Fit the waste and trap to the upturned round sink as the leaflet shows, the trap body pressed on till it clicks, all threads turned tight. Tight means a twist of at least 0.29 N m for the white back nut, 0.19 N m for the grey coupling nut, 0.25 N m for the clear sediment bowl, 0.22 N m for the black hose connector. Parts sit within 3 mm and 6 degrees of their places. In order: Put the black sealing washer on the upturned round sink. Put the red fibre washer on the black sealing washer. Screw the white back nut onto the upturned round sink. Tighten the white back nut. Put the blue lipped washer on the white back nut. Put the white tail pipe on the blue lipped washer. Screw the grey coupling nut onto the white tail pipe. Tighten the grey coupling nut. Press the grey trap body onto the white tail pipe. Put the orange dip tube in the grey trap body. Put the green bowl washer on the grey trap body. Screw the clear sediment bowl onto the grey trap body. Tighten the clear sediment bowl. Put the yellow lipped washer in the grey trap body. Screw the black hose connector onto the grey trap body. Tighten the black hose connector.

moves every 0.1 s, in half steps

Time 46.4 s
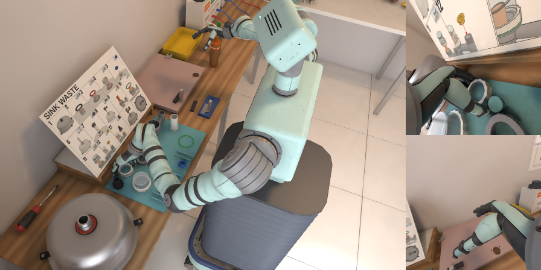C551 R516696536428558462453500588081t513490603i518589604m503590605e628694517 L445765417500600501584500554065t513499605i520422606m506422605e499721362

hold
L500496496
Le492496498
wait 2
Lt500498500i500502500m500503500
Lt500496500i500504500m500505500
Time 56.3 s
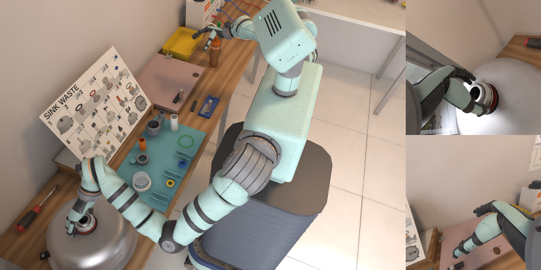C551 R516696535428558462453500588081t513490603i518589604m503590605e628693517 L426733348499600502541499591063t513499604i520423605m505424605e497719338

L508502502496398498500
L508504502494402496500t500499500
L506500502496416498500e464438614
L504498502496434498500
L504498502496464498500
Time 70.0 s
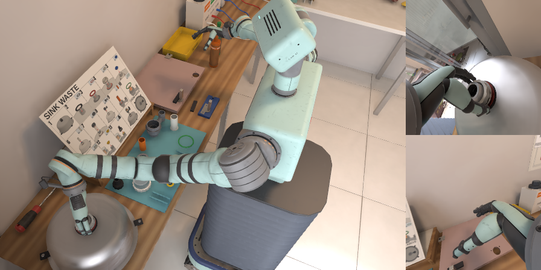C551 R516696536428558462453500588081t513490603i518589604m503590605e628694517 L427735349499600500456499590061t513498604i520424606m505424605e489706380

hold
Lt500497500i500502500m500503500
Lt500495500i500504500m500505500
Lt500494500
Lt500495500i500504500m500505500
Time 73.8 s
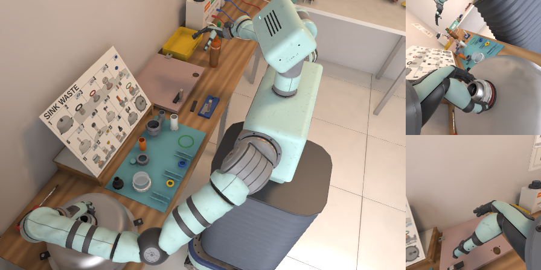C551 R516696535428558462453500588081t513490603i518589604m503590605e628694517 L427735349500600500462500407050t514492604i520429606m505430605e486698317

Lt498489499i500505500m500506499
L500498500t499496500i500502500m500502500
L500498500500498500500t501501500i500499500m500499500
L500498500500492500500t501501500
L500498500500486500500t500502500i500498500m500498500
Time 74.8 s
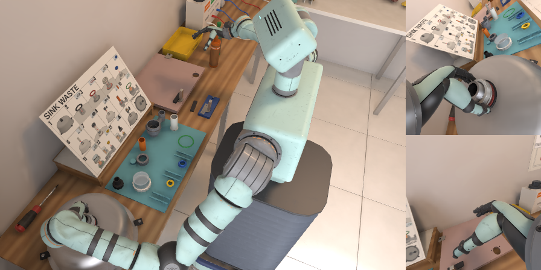C551 R516696535428558462453500588081t513490603i518589604m503590605e628693517 L427735349500600499521499402061t514498605i519424606m505424605e498706311

L502498500502400502500e563542487
L502498500500400502500
L502498500500400500500e541536512
L502498500500400500500
L502498500500400500500e516538545
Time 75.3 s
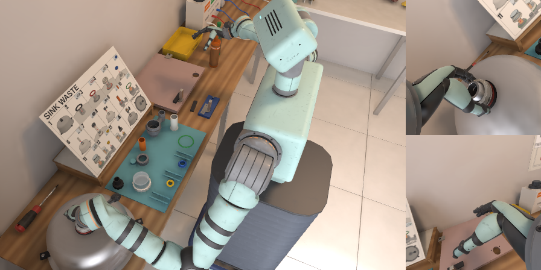C551 R516696535428558462453500588081t513490603i518589604m503590605e628693517 L427735348501600500595499470061t513498605i520424606m505424605e511716312

L502498500500400502500
L500498500498398500500
L500498502498398500500
L502498502496400500500
L502496500496400498500
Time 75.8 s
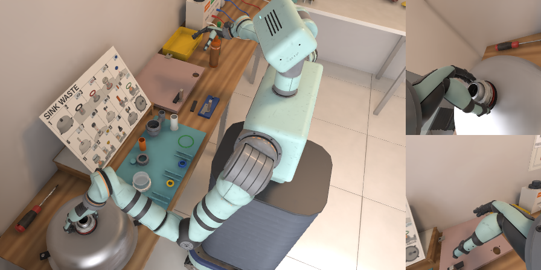C551 R516696535428558462453500588081t513490603i518589604m503590605e628693517 L427735348499600502579499562061t513498605i520424606m505424605e509726336

L502496502498400498500
L502498502496398498500
L502498502496398498500t499500500
L502498502496400498500e451446600
L502498502496404498500i500499500
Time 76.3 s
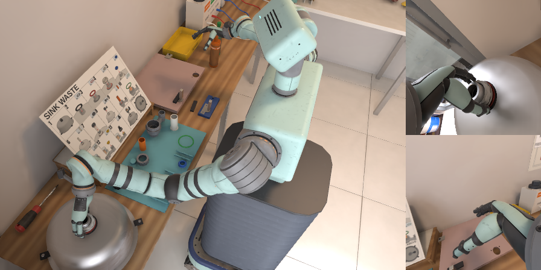C551 R516696536428558462453500588081t513490603i518589604m503590605e628693517 L427735348499600501493499600061t513498605i520424606m505424605e498718369

L500496502498416498500
L502496504498436498500
L502496504498466498500
L500496502500490498500
hold
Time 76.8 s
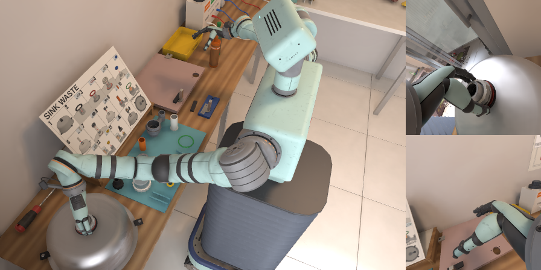C551 R516696536428558462453500588081t513490603i518589604m503590605e628693517 L427735349500600500454500589061t513498605i520424606m505424605e489706380

hold
Lt500498500i500501500m500503500
Lt500495500i500503500m500505500
hold
Lt500495500i500503500m500505500
Lt500496500i500503500m500501500
Lt500496500i500503500
Lt500501500i500503500m500499500
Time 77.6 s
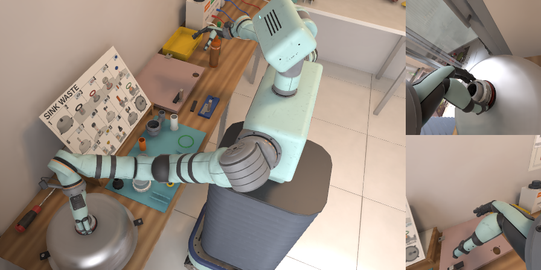C551 R516696536428558462453500588081t513490603i518589604m503590605e628693517 L427735349500600500455500589053t513493605i520428606m505428605e489706380

Lt500499500i500499500m500501500
Lt500494500i500501500m500504500
Lt501488499i500504500m500506499
L502498498500504500500t501485499i500506500m500508499
L502498496500522500500
L502496496500546502500t500486499i500507500m500509499
L502498496500574502500
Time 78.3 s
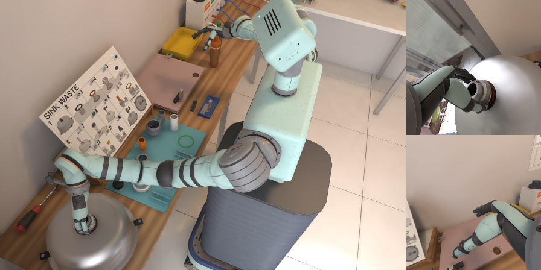C551 R516696536428558462453500588081t513490603i518589604m503590605e628693517 L427735349500600500479500598050t513491605i520429606m505429606e492711378

L500498496500594500500
L500498496500602500500m500507498
L502498496502604500500e545552394
L500498496502604498500
L500498498500604500500e532520375
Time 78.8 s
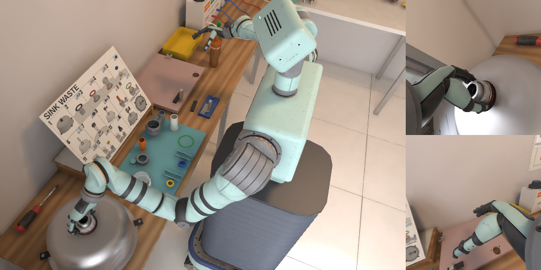C551 R516696536428558462453500588081t513490603i518589604m503590605e628694517 L427735349500600500561500579050t514492605i520430606m505430605e506726353

L500498498502604500500
L500498496502604500500
L500498496502604500500
L500498496502604500500
L500498496502604500500
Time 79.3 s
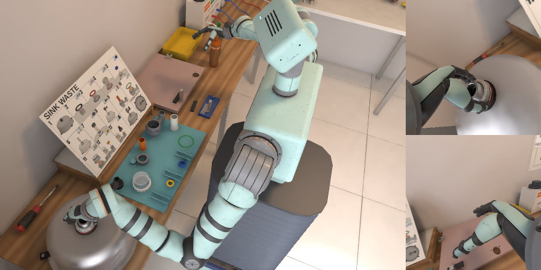C551 R516696535428558462453500588081t513490603i518589604m503590605e628694517 L427735349500600499600500493050t513492605i520430606m505430605e512722321

L500498496502602500500t499485498i499505499m500507499
L500498498502602498500e476458457
L500498498502604498500
L500498498502604500500e450460493
L500498498502602500500
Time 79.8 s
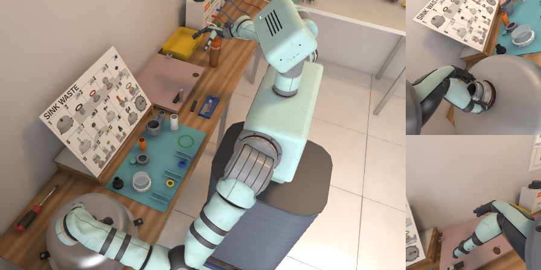C551 R516696535428558462453500588081t513490603i518589604m503590605e628694517 L427736349500600499540499408050t513492605i520430605m505430605e504711311

L498498498502602498500e431456520
L498498498502600498500
L498496498500586500500
L500496498500568500500
L500496498500538500500
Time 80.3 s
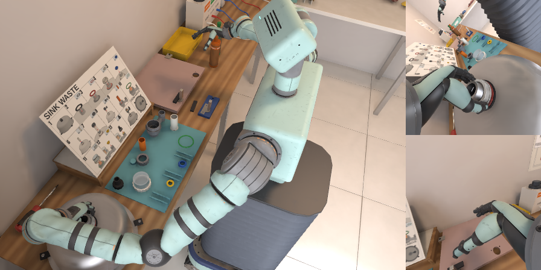C551 R516696535428558462453500588081t513490603i518589604m503590605e628694517 L427736349500600500464500407050t514492604i520429605m505429605e487699317

L500496500500512500500
hold
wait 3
Lt499493500i500503500m500504500
L500496500500498500500t500499500i499500500m500500501
L500496500500492500500t500501500i500499500m500499500
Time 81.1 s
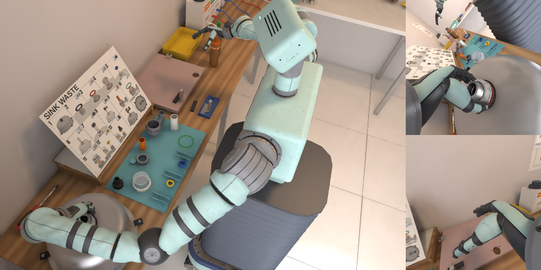C551 R516696535428558462453500588081t513490603i518589604m503590605e628694517 L427736349500600500463500407051t514492605i520429605m505429605e486698317

L500498498500486500500t500501500i500498500m500498500
L502498498500470500500t500502500i500498500m500498499
L502498500500450500500t500503500i500497500m500497500e535530484
L502498498500426500500t500504500i500496500m500496500
L502498498500408500500t499503500i500497500m500498500
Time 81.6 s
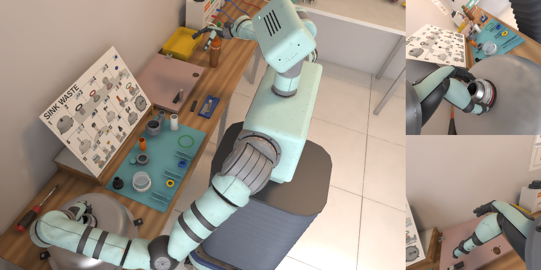C551 R516696535428558462453500588081t513490603i518589604m503590605e628694517 L427736349501600500502500400058t514496605i520425605m505425605e494704313

L504496498500402502500i500499500m500499500e567544479
L504496498500400502500
L502498500500400502500e554540501
L500498502502400502500
L500498500502398500500e531536528
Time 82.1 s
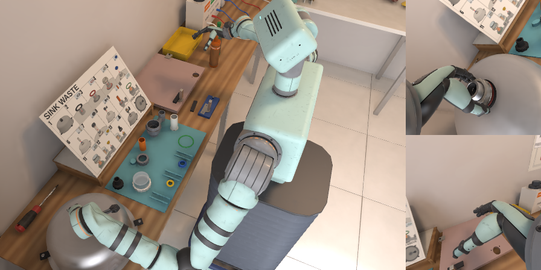C551 R516696535428558462453500588081t513490603i518589604m503590605e628694517 L427736349500600500583500444061t513497605i520424605m505424605e510715311

L502498500500400500500
L502498500498400500500e503538564
L502498500498398500500
L502496502498398502500
L502496502496398500500
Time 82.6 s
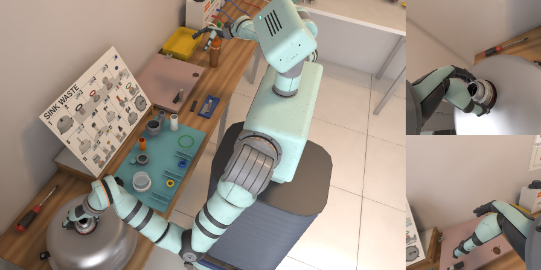C551 R516696535428558462453500588081t513490603i518589604m503590605e628694517 L427736348500600501596499528061t513497605i520424605m505424605e510725330

L502498500498400498500
L502498500498400498500
L502498502496398498500
L502498502496398498500e456460612
L502496502496400498500
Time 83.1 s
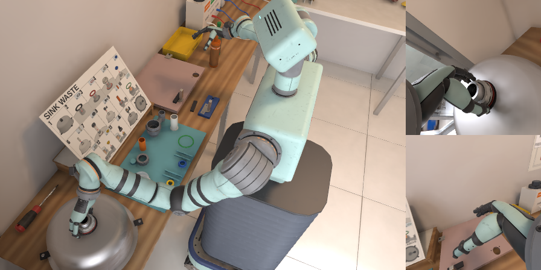C551 R516696536428558462453500588081t513490603i518589604m503590605e628694517 L427736348499600502522498598061t513497605i520424605m505424605e501722364

L500496500496404498500
L502496502496416498500
L502496504498434498500
L500496504498464500500
hold
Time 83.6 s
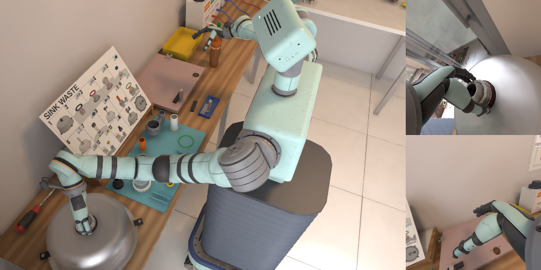C551 R516696536428558462453500588081t513490603i518589604m503590605e628694517 L427736349500600500455500589061t513497605i520424605m505424605e489706380

L502496498500500500500
hold
Lt500497500i500503500m500503500
Lt500495500i500506500m500505500
hold
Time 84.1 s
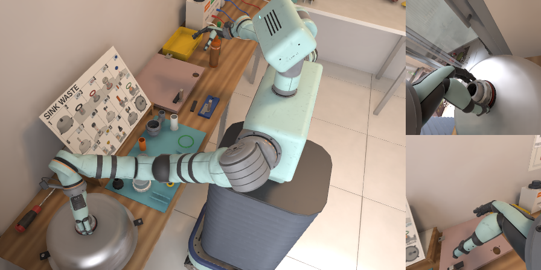C551 R516696536428558462453500588081t513490603i518589604m503590605e628694517 L427736349500600500455500589059t513496605i520425605m505425605e489706380

Lt500495500i500506500m500505500
Lt500496500i500501500m500505500
Lt500498500i500501500m500501500
Lt500492500i500504500m500503500
Lt500487499i499507500m500505499
L500498498500504500500t500486499m500506499
L500498498500524500500t500485499i499508500m500508499
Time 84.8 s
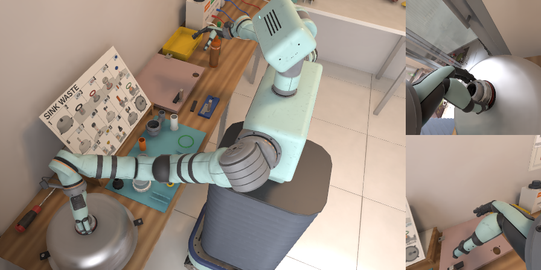C551 R516696536428558462453500588081t513490603i518589604m503590605e628694517 L427736349500600500458500591050t513492605i520430605m505429605e489706380

L502498496500546500500
L502498496502572500500
L502500498502594500500
L502500498500602500500e553564409
L502500496500604500500
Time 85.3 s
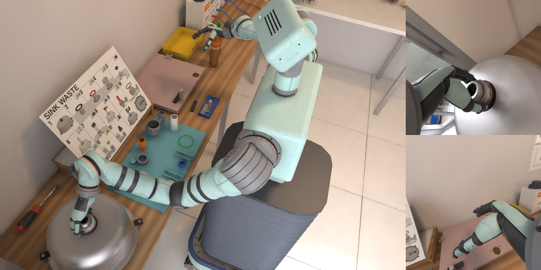C551 R516696536428558462453500588081t513490603i518589604m503590605e628693517 L427736349500600500535501594049t513492605i520430606m505430606e502722365

L500500496500604498500
L500500498500604498500e534520380
L500500496502604500500
L502500496504604500500
L502500496502602498500
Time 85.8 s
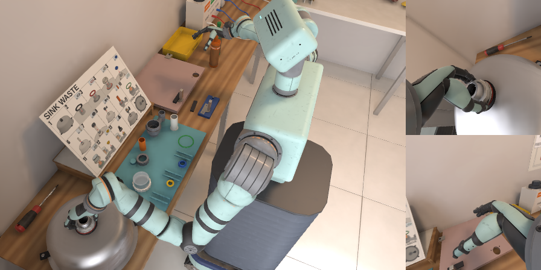C551 R516696535428558462453500588081t513490603i518589604m503590605e628693517 L427736349500600499598500522049t513492605i520430606m505430606e511726334

L500500496502602498500
L500500496504604500500
L502500496504604500500
L500500496502602498500e474460453
L500500496502602498500
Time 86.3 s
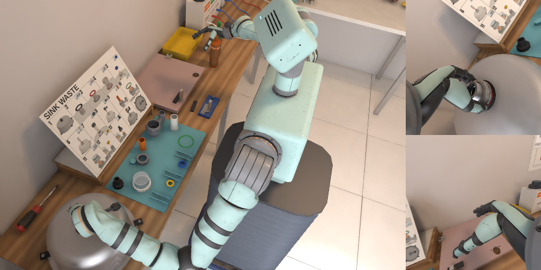C551 R516696535428558462453500588081t513490603i518589604m503590605e628694517 L427736349500600499572499431049t513492605i520430606m505430605e509716312

L500500496502602498500e450460493
L498500496502602498500
L498500498502604500500
L500498498500600500500e428454528
L500498498500586500500
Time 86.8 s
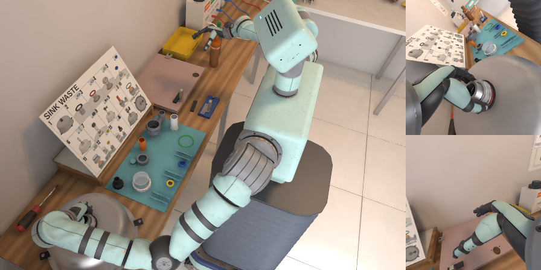C551 R516696535428558462453500588081t513490603i518589604m503590605e628694517 L427736349500600500485500401049t513492605i520430606m505430605e493704314

L498498498500566500500
L500498498500538500500
hold
hold
Lt499489499i500506499m500505499
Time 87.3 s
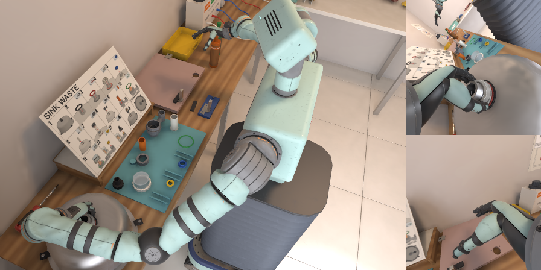C551 R516696535428558462453500588081t513490603i518589604m503590605e628693517 L427736349499600500462500408049t514492605i520430606m505430605e486699318

L500498498498496498500t500496500i500502500m500502500
L500498498498492498500t500501500i500499500m500499500
L500498498500486500500t500501500i500498500m500499500
L500498498502468500500t500502500i500498500m500498500
L500498498500450500500t500502500i500498500m500498500
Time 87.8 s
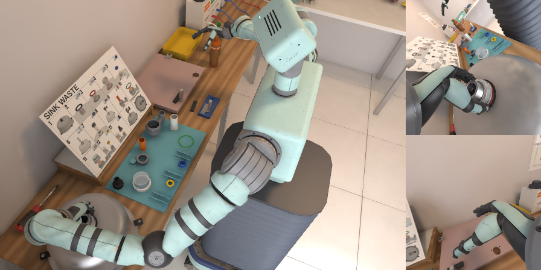C551 R516696535428558462453500588081t513490603i518589604m503590605e628694517 L427736349501600500480500402054t513495605i520428605m505428605e489701316

L502498498500426500500t501504500i500496500m500496500e553540477
L502498498500408502500t500503500m500497500
L502496498500402502500m500497500e569546482
L502496498500400500500
L502498500500398500500t499500500e554540499
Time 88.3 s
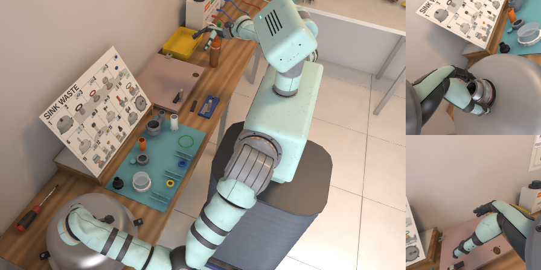C551 R516696535428558462453500588081t513490603i518589604m503590605e628693517 L427736348501600499564499423061t514498605i520424605m505424605e505711310

L502498502500400502500
L502498500500400502500e533538528
L502498500500398502500
L502498500500398502500e505540568
L500496500500400500500
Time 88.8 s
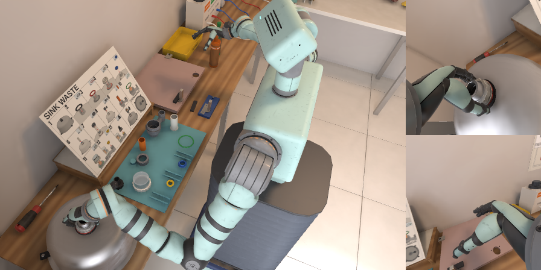C551 R516696535428558462453500588081t513490603i518589604m503590605e628694517 L427736348500600501600500509061t513497605i520424605m505424605e512722320

L500496500498400500500
L500498502496398500500
L502498502496398500500
L502496500498400498500
L502496502498400498500
